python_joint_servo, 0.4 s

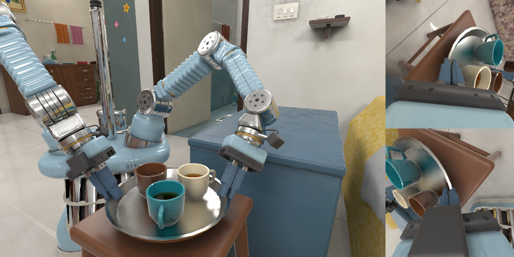R joints -21 39 3 101 2 24 32, 551 66 483, 23 46 -86, -17 -85 -50, 6. L joints 37 34 21 89 14 44 141, 611 306 483, 37 -54 -75, -21 -84 51, 6. Torso joints 156. Camera 1005 134 756, -93 23 -28, 24 97 -1
right.servo_j([-0.361, 0.688, 0.047, 1.769, 0.028, 0.413, 0.563])
right.gripper.move(0.006)
left.servo_j([0.644, 0.599, 0.373, 1.556, 0.245, 0.760, 2.454])
left.gripper.move(0.006)
torso.move(0.156)

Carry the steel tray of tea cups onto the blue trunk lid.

right.servo_j([-0.457, 0.640, 0.013, 1.748, 0.026, 0.489, 0.650])
right.gripper.move(0.000)
left.servo_j([0.687, 0.522, 0.385, 1.543, 0.261, 0.865, 2.412])
left.gripper.move(0.000)
